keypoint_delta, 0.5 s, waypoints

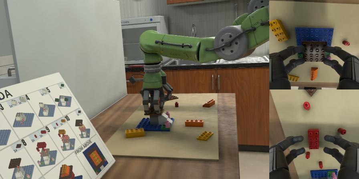R 78 327 1275, 0 100 0, 95 0 -30, 50, tips 18 -33 132, 18 33 132, -18 33 132, -18 -33 132. L 52 303 1040, 0 100 1, 26 0 97, 47, tips 18 32 133, 18 -31 131, -18 -32 131, -18 33 131. Base. Camera 366, -2 20 98, 100 8 0

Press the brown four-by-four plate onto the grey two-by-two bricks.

R500500501495500501504500499t500500500i500501500m500500500r500499500 L499518499503500483510499511t500498500i500506498m500507499r500494499 B500500500
